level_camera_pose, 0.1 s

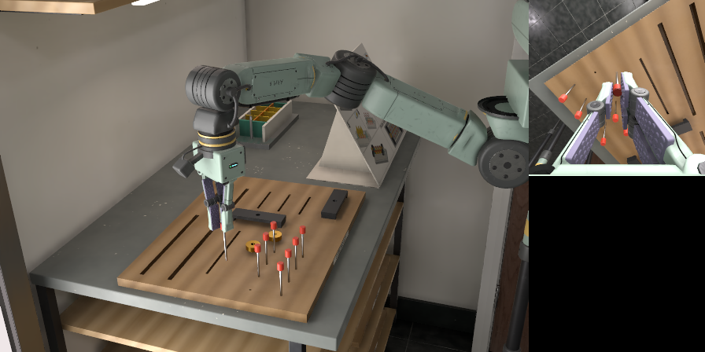R -90 539 983, 1 100 0, -63 1 78, 9. Base. Camera 690, -1 42 91, 100 3 0
R477635496501600500437501578009 B500500500

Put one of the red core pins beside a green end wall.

R473632499500600501453499588000
